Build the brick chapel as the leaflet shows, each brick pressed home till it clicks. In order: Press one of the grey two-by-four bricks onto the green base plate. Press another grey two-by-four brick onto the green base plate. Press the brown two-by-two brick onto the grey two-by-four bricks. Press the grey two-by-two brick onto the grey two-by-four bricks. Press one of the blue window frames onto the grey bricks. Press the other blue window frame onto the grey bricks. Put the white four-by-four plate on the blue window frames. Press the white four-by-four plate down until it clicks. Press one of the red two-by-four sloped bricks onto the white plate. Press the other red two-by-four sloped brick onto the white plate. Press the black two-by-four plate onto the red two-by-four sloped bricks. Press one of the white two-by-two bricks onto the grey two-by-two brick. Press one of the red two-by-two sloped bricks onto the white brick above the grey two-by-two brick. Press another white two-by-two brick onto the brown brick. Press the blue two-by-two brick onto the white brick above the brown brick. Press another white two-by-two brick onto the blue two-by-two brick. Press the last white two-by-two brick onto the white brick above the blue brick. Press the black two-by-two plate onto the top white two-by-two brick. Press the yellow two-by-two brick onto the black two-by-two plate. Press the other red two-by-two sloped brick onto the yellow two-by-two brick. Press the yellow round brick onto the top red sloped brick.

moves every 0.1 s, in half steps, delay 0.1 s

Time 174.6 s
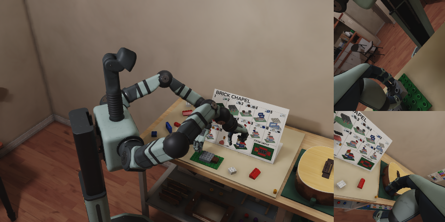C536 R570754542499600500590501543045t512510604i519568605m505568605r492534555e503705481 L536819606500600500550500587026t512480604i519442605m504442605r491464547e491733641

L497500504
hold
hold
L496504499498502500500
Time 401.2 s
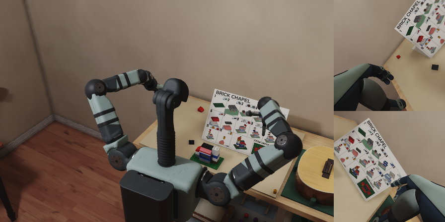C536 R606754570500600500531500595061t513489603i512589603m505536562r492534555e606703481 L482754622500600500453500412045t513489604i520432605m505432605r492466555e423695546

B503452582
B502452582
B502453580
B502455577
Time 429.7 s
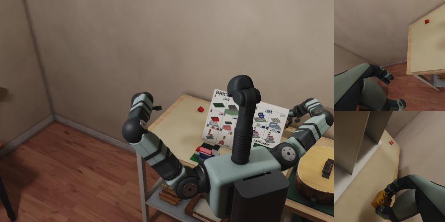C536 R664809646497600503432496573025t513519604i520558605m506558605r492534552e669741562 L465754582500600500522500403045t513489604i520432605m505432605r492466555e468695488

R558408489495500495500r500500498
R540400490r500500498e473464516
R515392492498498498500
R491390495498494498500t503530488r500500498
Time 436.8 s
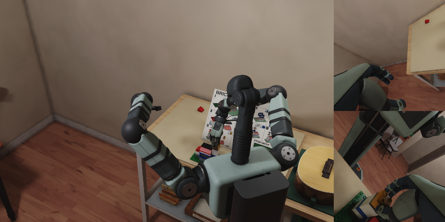C536 R558803592496600496452495412025t514519604i520557605m505557605r491537547e619721581 L465754582500600500522500403045t513489604i520432605m505432605r492466555e468695488

R502506498500500500500t500508498i499496499m500496499 L480514497500496500500
R502498498t500499500i500501500m499500500 L460530496500490500500
R502498498m500501500 L438546493500484500500
Ri500501500 L421556490500480500500
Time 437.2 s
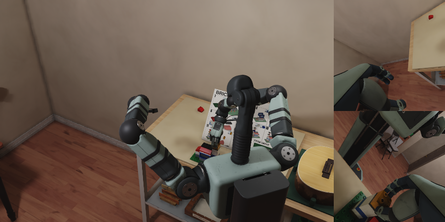C536 R558802592496600496452495412029t514517604i520559605m505559605r491537547e619721580 L456760581500600500529500404046t513490604i520432605m505432605r492466555e465697488

Rt500500499m500501500 L415562487500478500500
R502496498t500498500i500503500m500502500 L415562487500478502500
R502482498t500494500i500507500m500507500r500499502 L415562489500480502500
R504468501t499492500i500509500m500509500r500498505 L415562489500480500500
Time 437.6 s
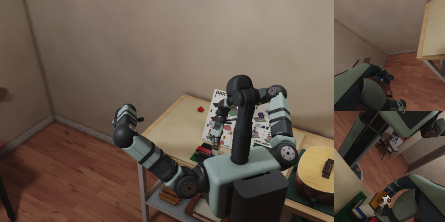C536 R558801592496600496452495413035t514515604i520563605m505562605r491536547e620720580 L437775579500600499544499410046t513490604i520432605m505432605r492466555e458704491

R510458503500506500500t499495500i500506500m500506500r501498505 L417560488502478500500
R515454508500514500500i500502500m500503500r501498505 L417560488502478502500
R519460511500524500500r500499504 L417562490500480502500
R518470513500534500500t500501500 L418560492500480502500e475550529
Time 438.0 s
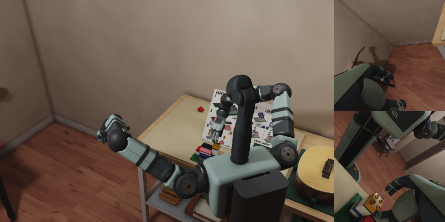C536 R560793594496600497445495416046t513510604i520568605m505568605r492534553e623717578 L420787577500600500557500418046t513490604i520432605m505432605r492466555e454710493

R520474515500538500500r500500502 L417562490500478500500e475554531
R522476515500536500500 L415562489502478500500
R522476513500536500500 L415562489502480502500
R522478513500536498500 L421558490502480502500
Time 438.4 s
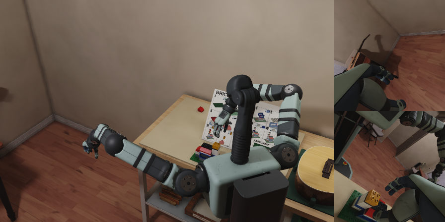C536 R564787598495600498422495437045t513511604i520568605m505568605r492534555e637717574 L398803575500600499571499429046t513490604i520432605m505432605r492466555e448724502

R522478515500536498500 L436546492502484502500
R522478515500536500500 L455532493500488500500
R524476516500536500500 L478514497
R524476516500536500500e533508485
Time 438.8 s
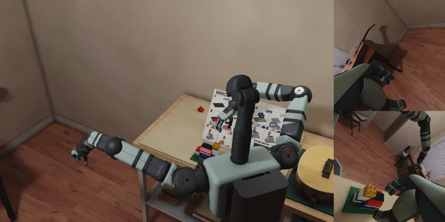C536 R569782602496600499408496461045t513511604i520568605m505568605r492534555e646717570 L387811574501600499577499436046t513490604i520432605m505432605r492466555e447732508

R522476515502536500500e530508486
R522476515500536498500
R522476515500536498500
R520478515500536500500
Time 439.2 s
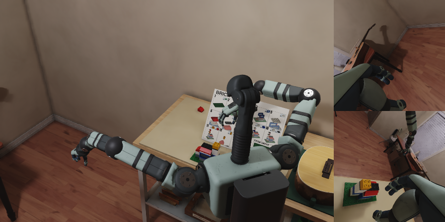C536 R573777606497600501401497489045t513511604i520568605m505568605r492534555e652718566 L387811574501600500577499436046t513490604i520432605m505432605r492466555e447732508

R520478513500534500500
R522476515500536498500
R522476515500536498500
R522478515500536500500
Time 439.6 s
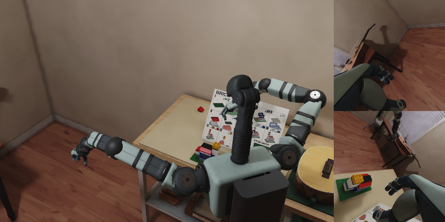C536 R577772610498600501401498516045t513511604i520568605m505568605r492534555e656717562 L387811574500600500577499436046t513490604i520432605m505432605r492466555e447732508

R522476515500536500500
R522476515500536500500
R520476515498536500500
R520478515498536498500
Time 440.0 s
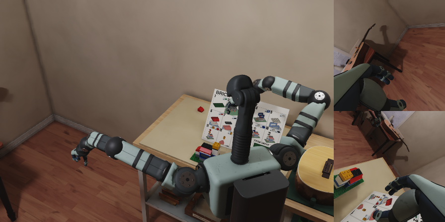C536 R582767613498600501410498543045t513511604i520568605m505568605r492534555e659715559 L387811574500600500577499436046t513490604i520432605m505432605r492466555e447732508

R522476515500536498500
R522476513500536500500
R522476513500536500500e494492497
R522478515500536500500
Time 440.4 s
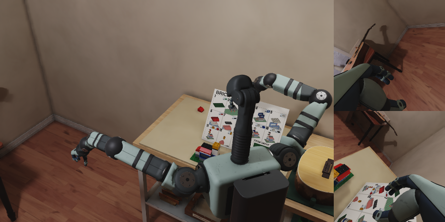C536 R586762617499600501425499566045t513511604i520568605m505568605r492534555e658713557 L387811574500600500577499436046t513490604i520432605m505432605r492466555e447732508

R522478517500536500500
R522476517498536498500
R520476515498536498500
R520478513500534500500
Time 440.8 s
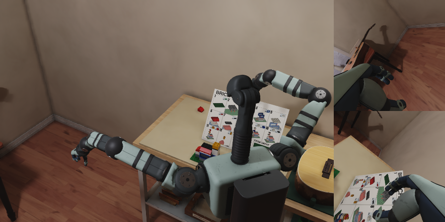C536 R590757621500600500446500584045t513511604i520568605m505568605r492534555e655709556 L387811574500600500577499436046t513490604i520432605m505432605r492466555e447732508

R519482511500528500500
R513486508500520500500
R508492503500510500500
hold
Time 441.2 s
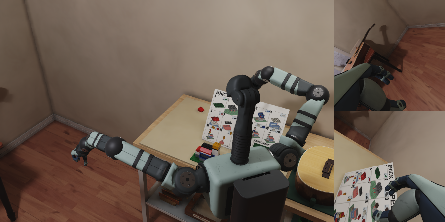C536 R593754624499600500460500592045t513511604i520568605m505568605r492534555e653706555 L387811574500600500577499436046t513490604i520432605m505432605r492466555e447732508

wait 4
R503500496 L504498499
hold
L504496499
hold
hold
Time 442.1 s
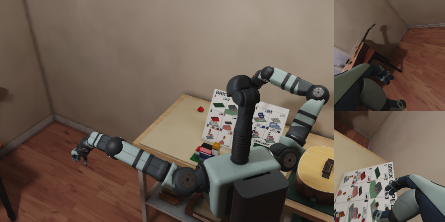C536 R593754623500600500460500592045t513511604i520568605m505568605r492534555e653706555 L388811574500600500577499436046t513490604i520432605m505432605r492466555e447732508

B500501499
B500503494
B500507487
B499512481
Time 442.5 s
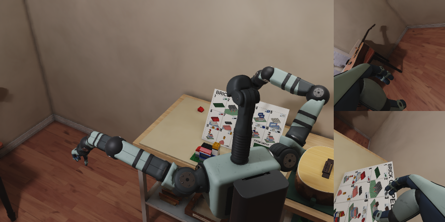C536 R594754623500600500461500592045t513511604i520568605m505568605r492534555e653706553 L388811576500600500576499435046t513490604i520432605m505432605r492466555e446732510

B499517474
B500521467
B500524461
B500528455
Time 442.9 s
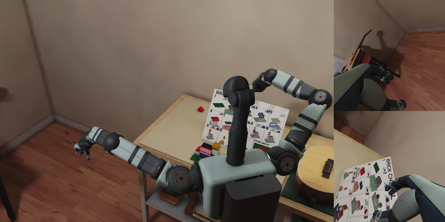C536 R599754617499600500470500595045t513511604i520568605m505568605r492534555e652706542 L390810589500600500570500429046t513490604i520432605m505432605r492466555e441732519

B500531449
B500534443
B500537439
B500541434
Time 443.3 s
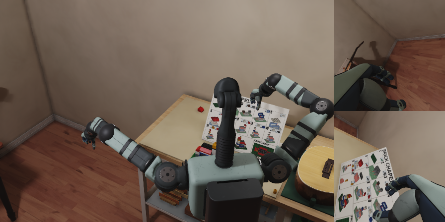C536 R607754607499600500486500599045t513511604i520568605m505568605r492534555e646706522 L396811613500600500557499418046t513490604i520432605m505432605r492466555e435732536

B500543431
B500544428
B501546424
B501549420
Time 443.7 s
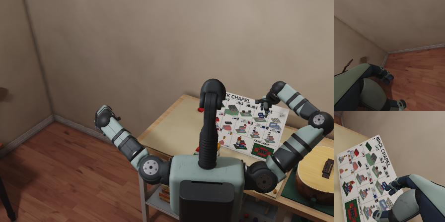C536 R615754590500600500507500600045t513511604i520568605m505568605r492534555e635706499 L410811642500600499538499408046t513490604i520432605m505432605r492466555e431732559

B501550419
B501550418
B502551417
B502550418
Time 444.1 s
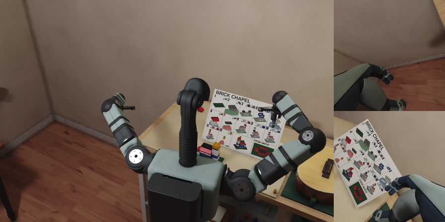C536 R619754570499600500532500595045t513511604i520568605m505568605r492534555e615706477 L434811671500600499514499401046t513490604i520432605m505432605r492466555e434732586

B501550418
B501549420
B501549420
B501547423
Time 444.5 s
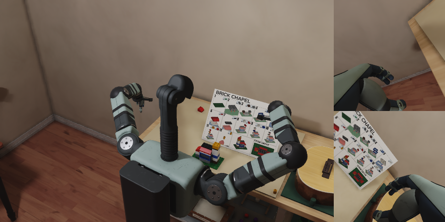C536 R618754549499600500555500584045t513511604i520568605m505568605r492534555e591706460 L464811694500600499489499401046t513490604i520432605m505432605r492466555e443732611

B500546425
B500544429
B501541433
B501539437
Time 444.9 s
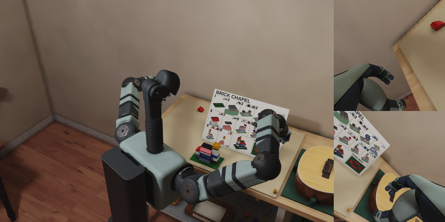C536 R614754533500600500570500571045t513511604i520568605m505568605r492534555e573707452 L492811706500600499469499405046t513490604i520432605m505432605r492466555e452732626

B500535443
B500532447
B500529452
B499525458
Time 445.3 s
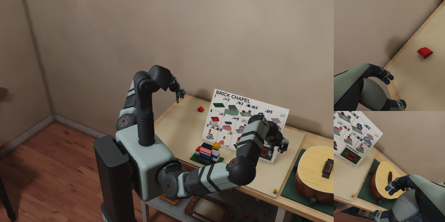C536 R607754520500600500582500557045t513511604i520568605m505568605r492534555e552707448 L519811712500600499452499412046t513490604i520432605m505432605r492466555e465732641

B499522465
B500518472
B500513478
B499509485
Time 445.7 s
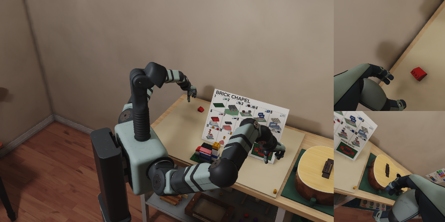C536 R601754512500600500588500547045t513511604i520568605m505568605r492534555e537707446 L536811713500600499442499418046t513490604i520432605m505432605r492466555e476732649

R501500494500502500500 B500505492
hold
hold
hold
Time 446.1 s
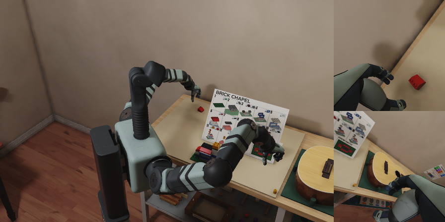C536 R600754510500600500590500544045t513511604i520568605m505568605r492534555e536706447 L540811713500600500440499420046t513490604i520432605m505432605r492466555e477732650

hold
hold
L514514500
L530528502502502498500
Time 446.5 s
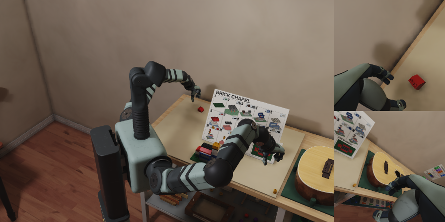C536 R600754510500600500590500544045t513511604i520568605m505568605r492534555e536706447 L540811713500600500440500420046t513490604i520432605m505432605r492466555e479733650

L522534499
L509528497500502500500
L498514498
hold
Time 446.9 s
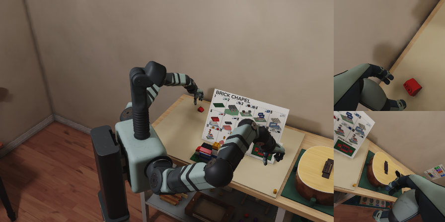C536 R601754511500600500590500544045t513511604i520568605m505568605r492534555e536706447 L545818714500600500439500421046t513490604i520432605m505432605r492466555e482738650

hold
hold
L507508497
L515518494500502500500
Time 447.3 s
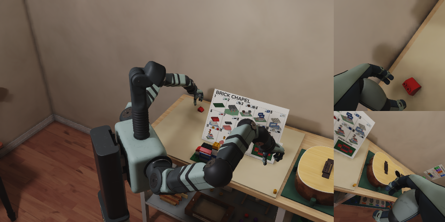C536 R600754510500600500590500544045t513511604i520568605m505568605r492534555e536706447 L544818714500600500439500421046t513490604i520432605m505432605r492466555e482738650

L522528491
L524532491500502498500
L515534494
L505530497
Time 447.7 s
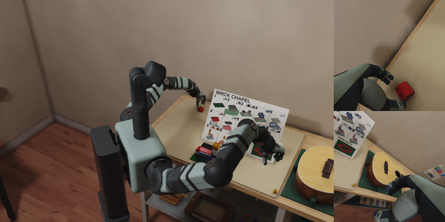C536 R601754510500600500590500544045t513511604i520568605m505568605r492534555e536706447 L549825712500600500438500421046t513490604i520432605m505432605r492466555e488745649

L498524498
L498516498
L498506498
hold
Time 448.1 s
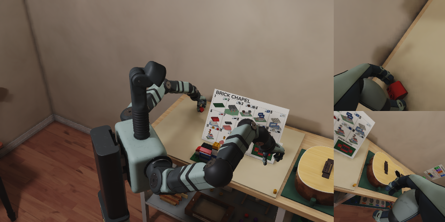C536 R600754511500600500590500544045t513511604i520568605m505568605r492534555e536706447 L550830712500600500438500422046t513490604i520432605m505432605r492466555e489748648

L498498498
hold
Lt500498500i500502500m501502500
Lt500494500i500505500m501505500
L496498497502502502500m500505500
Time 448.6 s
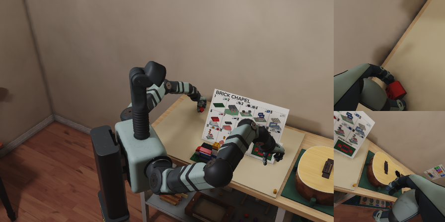C536 R601754510500600500590500544045t513511604i520568605m505568605r492534555e536706447 L550831712500600500438500421042t513488604i520434605m506434605r492466555e489749648

Li500505500m500505500
L498496498500500500500t500496500i500505500m500505500
Li500505500m500505500
L498496500t500496500i500505500m500505500
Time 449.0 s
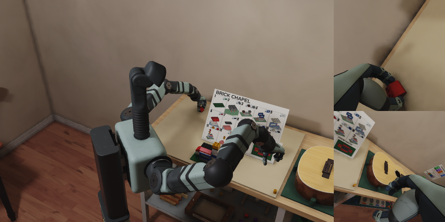C536 R601754510500600500590500544045t513511604i520568605m505568605r492534555e536706447 L550830712500600500438500422031t513483604i520440605m505440605r492466555e489748648

L496482497t500501500i500505500m500505500
L497466493t500496499i500502499m500502499
L490452474500498498500t501483496i499507498m500507497r500500498
L481448451t503471491i499511496m499511495
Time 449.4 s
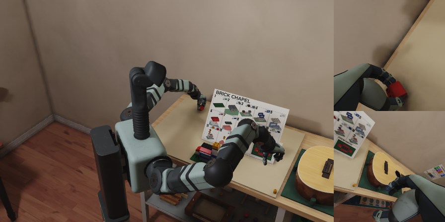C536 R601754511500600500590500544045t513511604i520568605m505568605r492534555e536706447 L549824710500600500438500421028t513483604i520443605m506443605r492466555e486742649

L473454427500498500500t503469489i498514496m499513494r500500497
L467466410i498515495m499514494
L468474404500498502500r500500498
L468474402498496502500r500500498e458460498
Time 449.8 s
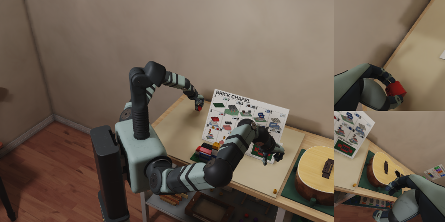C536 R600754510500600500590500544045t513511604i520568605m505568605r492534555e536706447 L543816692501600501439501421026t513481604i520443605m505443605r492466552e475727649

L472474405r500500498
L476474401500498500500
L481474400500498500500r500500498
L487472399
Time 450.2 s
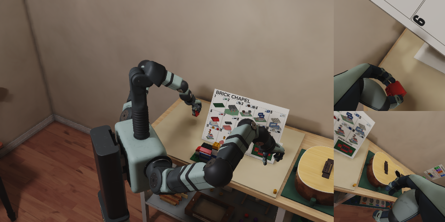C536 R600754510500600500590500544045t513511604i520568605m505568605r492534555e536706447 L538811671501600501441501419026t513481604i520443605m505443605r492466550e468719647

L495472400500498502500
L501472401500496500500r500499499
L505472400
L509472400498498500500
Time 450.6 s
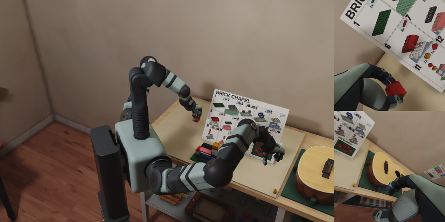C536 R601754510500600500590500544045t513511604i520568605m505568605r492534555e536706447 L538805649501600501443501418026t513481604i520443605m505443605r492466548e475710639

L515472401498496502500r500499499
L520472404e558470436
L526474405500498500500e554476433
L532474408500498500500e551478429
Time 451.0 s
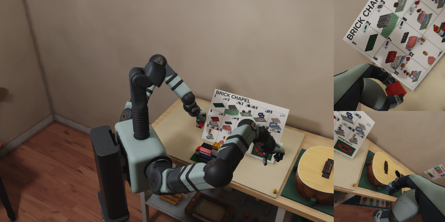C536 R601754510500600500590500544045t513511604i520568605m505568605r492534555e536706447 L542799627500600501444501417026t513481604i520443605m505443605r492465547e488702625

L536474408498498500500
L540472409498496500500
L544474411
L545476414500498500500
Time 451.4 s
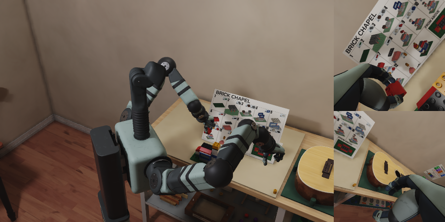C536 R601754510500600500590500544045t513511604i520568605m505568605r492534555e536706447 L550794609500600500446500416026t513481604i520443605m505443605r492465547e495699612

L542488421500498500500
L537500431
L521514457
L506522485
